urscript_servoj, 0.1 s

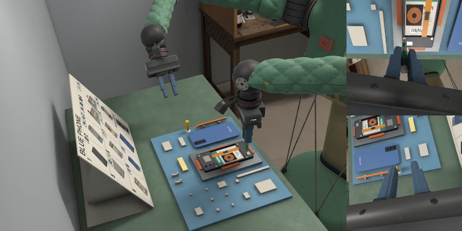R joints 107 59 -104 110 -58 48 -34, 765 -188 158, 19 68 -71, 96 -26 0, 24. L joints 120 38 -116 114 108 -74 41, 688 108 114, 0 0 -100, -47 -88 0, 12. Torso joints 540. Camera 1265 716 829, -39 -70 -60, -83 55 -10
servoj([1.8749, 1.0291, -1.8143, 1.9252, -1.0191, 0.8349, -0.5957]) # right
rq_move(199) # right
servoj([2.0869, 0.6627, -2.0267, 1.9938, 1.8866, -1.2981, 0.7119]) # left
rq_move(227) # left
set_torso([0.540])

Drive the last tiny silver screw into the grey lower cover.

servoj([1.8758, 1.0289, -1.8136, 1.9245, -1.0180, 0.8362, -0.5957]) # right
servoj([2.0470, 0.6732, -1.9865, 1.9910, 1.8677, -1.3271, 0.2576]) # left
rq_move(255) # left
set_torso([0.539])
